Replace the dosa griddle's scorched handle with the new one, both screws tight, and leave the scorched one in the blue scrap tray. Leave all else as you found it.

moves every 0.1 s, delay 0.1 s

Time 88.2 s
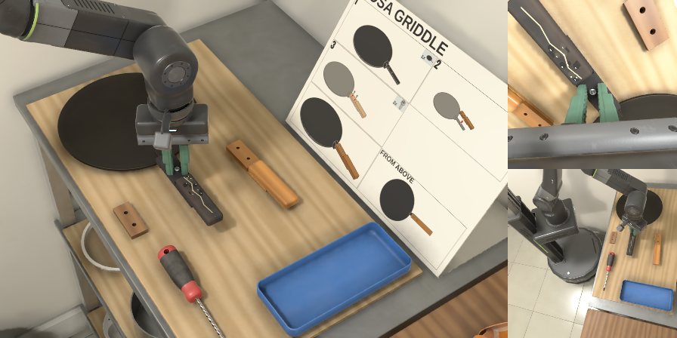C548 R466737470500600500400500496014e396621450

hold
R499499499500500500486
hold
hold
R498499500
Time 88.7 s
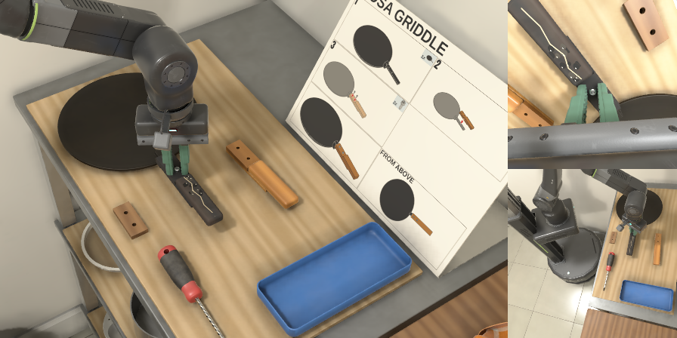C548 R466737470500600500400500496014e396621450

hold
hold
R499499500501488500500
R499499500501466500500
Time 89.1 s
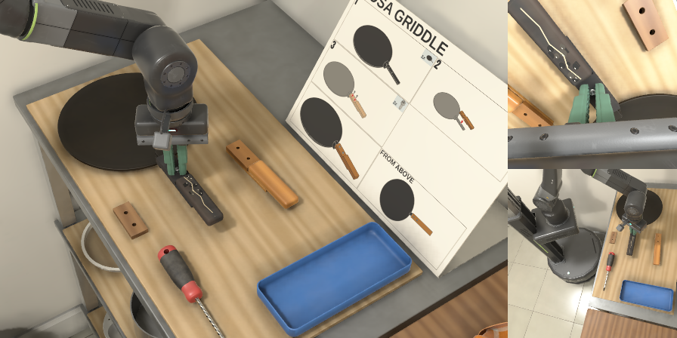C548 R466737470500600500400500495008e396621450

R499499500500451500500
R499499500500446500500
R499499500500445500500
R499499500500445499500
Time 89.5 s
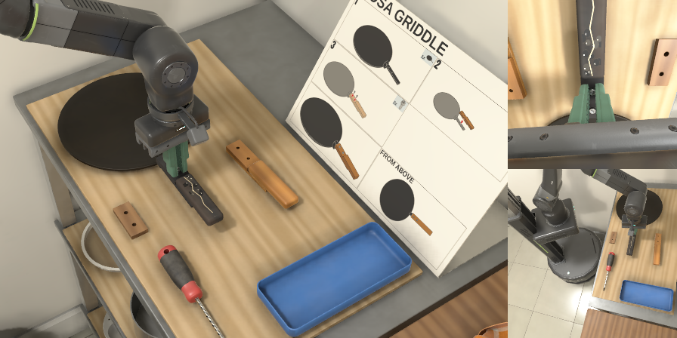C548 R466737470499600500435500424008e396621450

R499499500500445499500
R499499500500445500500
R499499500500445500500
R499499500500445500500
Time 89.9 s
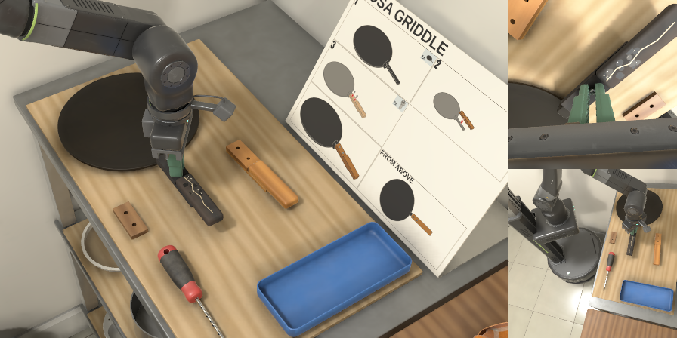C548 R466737470500600500500500400008e396621450

R499499500500445500500
R499499500501445500500
R499499500501445500500
R499500500500445499500
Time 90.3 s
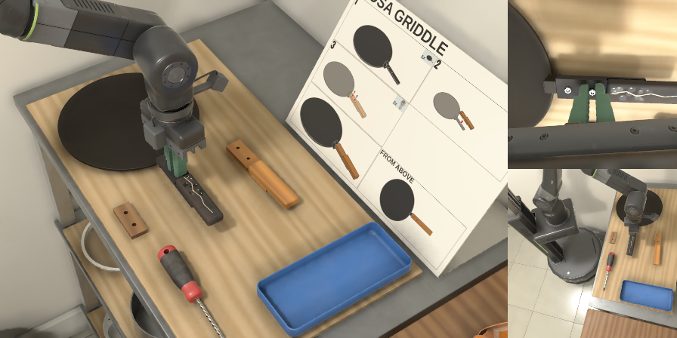C548 R466737470499600500572501431008e396621450

R499500500500445499500
R499500500500445500500
R499500500500445500500
R499500500500445500500
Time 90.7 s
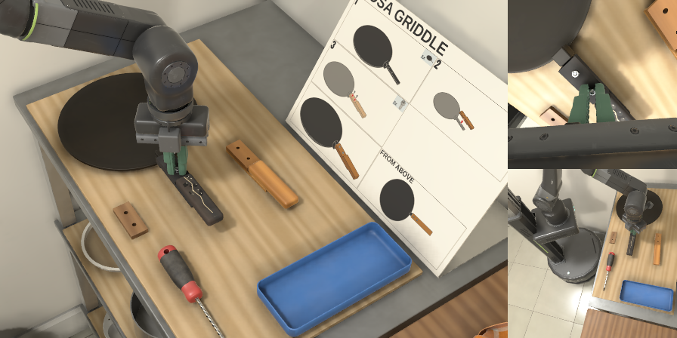C548 R466737470499600500600501505008e396621450

R499500500500446500500
R499500500501446499500
R499500500501453499500
R499500500500466500500
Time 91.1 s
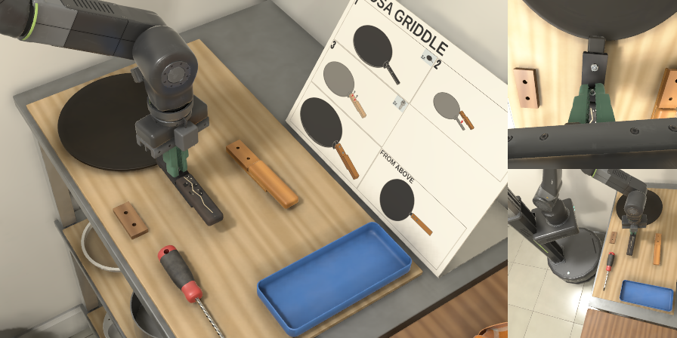C548 R466737470500600500567500574008e396621450

R499500500500481500510
R499500500500492500506
hold
hold
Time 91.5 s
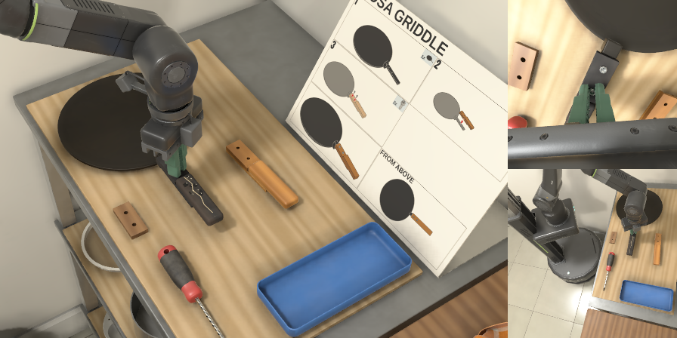C548 R466737470499600500546500589008e396621450

hold
hold
R498497500
R498493500
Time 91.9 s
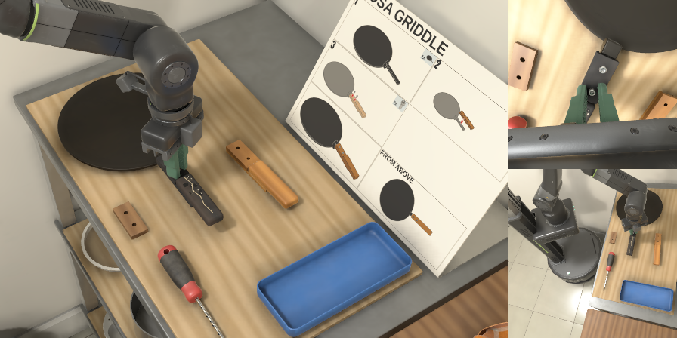C548 R466737470499600500546500589014e396621450

R499492500500512500500
R499495499500534500500
R499498499500549500500
R499499500500554500500
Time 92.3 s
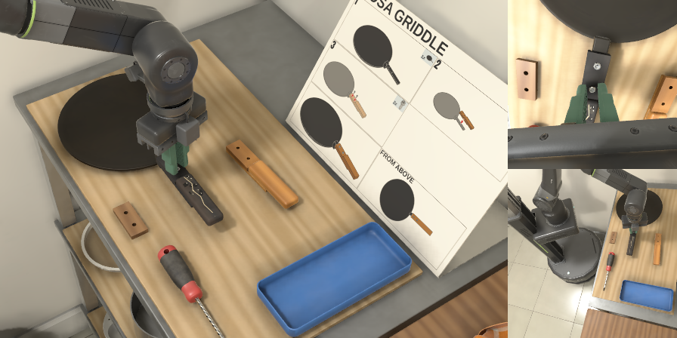C548 R466735470499600500572500569014e395620450

R499499500500555500500
R499499500500555500500
R499499499500555500500
R499499500499555500500
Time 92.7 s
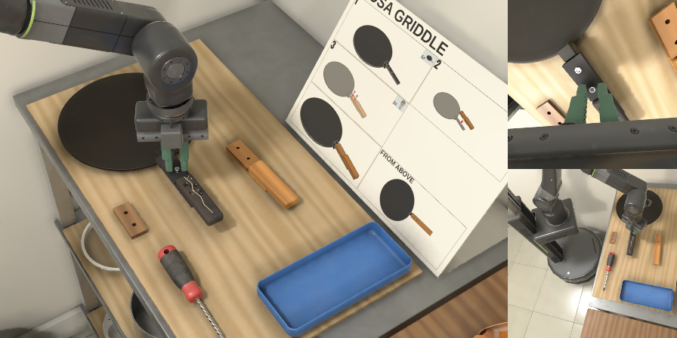C548 R466735470500600501600500496014e395620450

R498499500499555500500
R498500500500555500500
R499499499500555500500
R499499499500555500500
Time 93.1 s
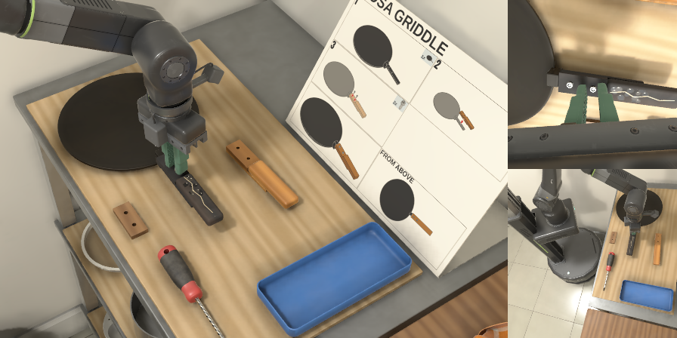C548 R466735470500600500558500419014e395620450

R499499500500555500500
R499499500500555500500
R499499500500555500500
R498500500500554500500
